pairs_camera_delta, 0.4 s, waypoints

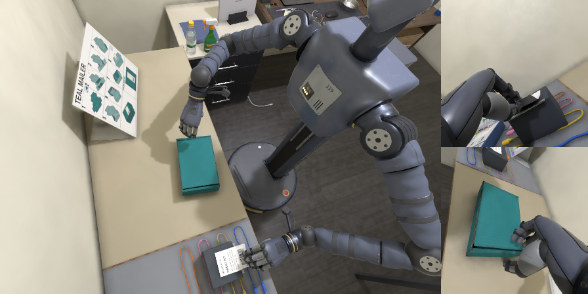R -104 -72 906, -12 43 89, -24 86 -45, 39, tips 15 20 124, 21 74 125, 4 73 125, -13 72 122, -28 77 109. L 90 369 752, -82 46 34, 47 19 86, 0, tips 15 -40 124, 21 -50 126, 4 -52 125, -13 -49 121, -28 -49 109. Base. Camera 1747, 12 -43 -90

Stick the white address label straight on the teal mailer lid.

R: position x=-8 y=+1 z=-2 rotation rx=+0.9 ry=-3.0 rz=-6.0 grip=-11 thumb thumb_x=-1 thumb_y=+4 thumb_z=+0 index index_x=+0 index_y=-6 index_z=+0 middle middle_x=+0 middle_y=-8 middle_z=+0 ring ring_x=+0 ring_y=-9 ring_z=+0 little little_x=+0 little_y=-6 little_z=+0 | L: position x=+17 y=-30 z=-50 rotation rx=+0.1 ry=+0.7 rz=-0.2 thumb thumb_x=+2 thumb_y=-12 thumb_z=-4 index index_x=-1 index_y=+9 index_z=-3 middle middle_x=+1 middle_y=+4 middle_z=-2 ring ring_x=+0 ring_y=+1 ring_z=+0 little little_x=+0 little_y=+0 little_z=+0 | base forward=+0 left=+0 turn_left=+0.0
